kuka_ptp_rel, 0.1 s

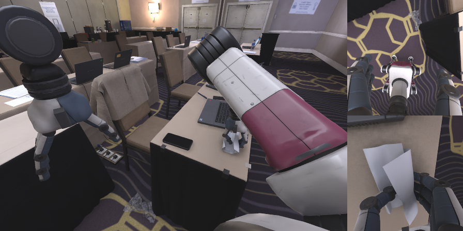R joints 129 12 -52 93 -128 46 -107, 443 -600 21, -14 -7 -99, -88 -45 16, 20, tips 0 -19 144, 23 19 146, 0 19 147, -23 18 146. L joints 141 10 74 90 123 83 -17, 532 -22 268, 0 0 -100, 0 -100 0, 126, tips 0 76 145, 23 -74 147, 0 -74 147, -23 -74 147. Torso joints 124. Camera 219 -53 520, 67 -50 -55, -60 -80 0

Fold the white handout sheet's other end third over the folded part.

R: PTP_REL {A1 2.86, A2 2.73, A3 0.98, A4 1.35, A5 1.72, A6 -1.48, A7 -3.99}
R: GRIP(29.7)
L: PTP_REL {A1 -0.08, A2 -0.02, A3 -0.03, A4 -0.12, A5 -0.02, A6 0.01, A7 -0.10}
